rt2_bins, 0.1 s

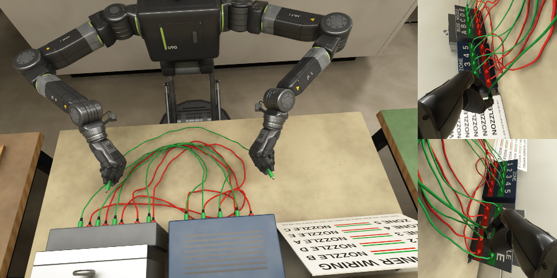R 595 -243 117, 62 -32 -72, 47 88 0, 0, tips 10 37 124, 16 57 126, 6 45 63, -10 43 56, -22 42 51. L 589 256 112, 61 33 -72, -48 88 0, 0, tips 15 -36 124, 17 -58 126, 7 -45 63, -10 -43 56, -22 -42 51. Base. Camera 881 63 887, -47 1 -88, 6 100 -2

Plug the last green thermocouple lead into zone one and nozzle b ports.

0 141 140 129 125 120 144 255 128 128 128 128 128 128 128 128 128 128 128 128 128 128 128 142 118 130 132 121 111 255 128 128 128 128 128 128 128 128 128 128 128 128 128 128 128 128 128 128
